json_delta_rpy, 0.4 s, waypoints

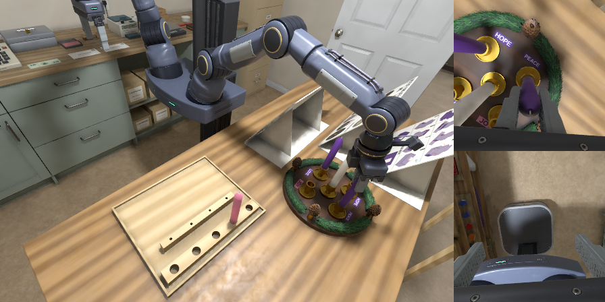R 372 -58 336, 0 0 -100, 0 -100 0, 110. L 104 830 170, -11 18 -98, 83 56 0, 21. Base. Camera 667 812 643, -55 -46 -69, -70 71 9

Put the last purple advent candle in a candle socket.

{"right": {"position": {"x": 0.0, "y": 0.2, "z": 0.0}, "rotation": {"roll": 0.0, "pitch": -0.1, "yaw": 0.0}}, "left": {"position": {"x": -0.8, "y": 0.2, "z": -1.1}, "rotation": {"roll": -0.1, "pitch": 0.1, "yaw": 0.0}, "grip": 0.36}, "base": {"forward": -0.1, "left": 0.0, "turn_left": 0.0}}
